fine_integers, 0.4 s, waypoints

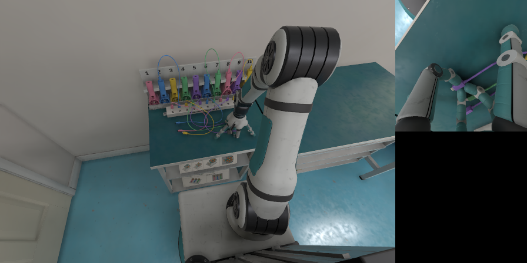R 480 -110 3, -1 0 -100, 100 -8 -1, 12, tips 0 -13 132, 105 -34 136, 8 12 132, -8 12 132, -103 -34 138. Base. Head -10 56. Camera 12 174 756, 55 -10 -83, -17 -99 0
48004,-10965,341,-23114,-21228,90,1204,0,-1320,13161,10481,-3413,13619,793,1189,13190,-780,1231,13163,-10322,-3352,13759,0,0,0,-1719,9731

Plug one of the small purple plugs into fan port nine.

47921,-10934,3073,-23106,-21222,18,0,0,-991,12896,9964,-3244,14041,594,790,12989,-685,832,12958,-10034,-3289,13964,8,10,5,-1724,9730
